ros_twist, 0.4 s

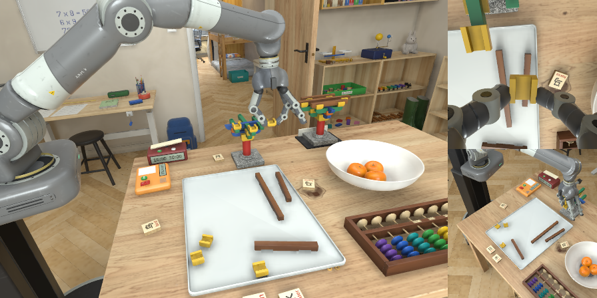R 767 -59 233, 4 -2 -100, 92 -40 5, 24, tips 0 -24 175, 30 102 174, 0 23 178, -30 98 175. Base. Camera 276 -743 552, 37 81 -45, 89 -44 -7

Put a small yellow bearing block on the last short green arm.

twist: {linear: {x: 0.054, y: 0.205, z: 0.008}, angular: {x: -0.01, y: 0.00, z: 0.27}}
gripper: {position: 0.009}
thumb: {thumb_x: 0.000, thumb_y: 0.000, thumb_z: 0.000}
index: {index_x: 0.000, index_y: 0.000, index_z: 0.000}
middle: {middle_x: 0.000, middle_y: 0.000, middle_z: 0.000}
ring: {ring_x: 0.000, ring_y: 0.000, ring_z: 0.000}
cmd_vel: {linear: {x: 0.000, y: 0.000}, angular: {z: 0.000}}
